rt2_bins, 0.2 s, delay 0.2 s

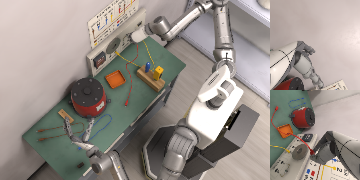R 630 -161 365, 60 -26 -76, 27 96 -11, 1, tips 16 37 134, 17 61 135, 7 49 67, -11 47 60. L 526 417 447, 57 -81 15, -82 -57 3, 104, tips 9 10 133, 25 -112 135, 7 -113 135, -11 -113 131. Base. Camera 135 641 1755, 19 -36 -92, -81 -58 6

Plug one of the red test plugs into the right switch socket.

0 127 102 99 127 126 136 255 128 128 128 128 128 128 128 128 128 128 128 128 128 128 128 128 128 128 0 128 128 128 128 128 128 128 128 128 128 128 128 128 128 128
